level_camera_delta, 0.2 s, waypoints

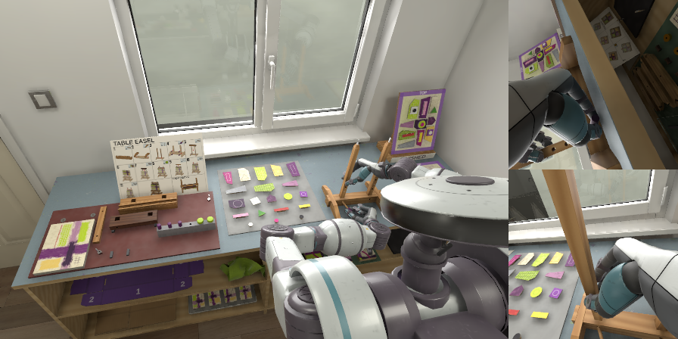R 448 957 1013, -64 77 -4, -8 -1 100, 13, tips 22 40 153, 30 73 155, 6 74 154. L 478 1094 950, -57 36 74, -80 -5 -60, 1, tips 21 -42 153, 24 -72 155, 9 -54 80. Base. Camera 1112, 1 67 75, 100 -2 0

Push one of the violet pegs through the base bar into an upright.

R500500500499500500487t508529489i500479492m500491496 L498499498493506503499t501488497i502512496m500499499 B500500500
